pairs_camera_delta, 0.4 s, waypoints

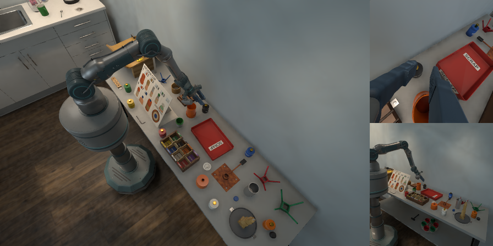R 129 -151 1406, 62 56 55, -28 81 -51, 33. Base. Camera 2090, 2 -53 -85

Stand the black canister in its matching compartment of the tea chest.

position x=+16 y=-12 z=+34 rotation rx=-0.5 ry=-2.5 rz=-12.5 | base forward=+0 left=+0 turn_left=+0.0
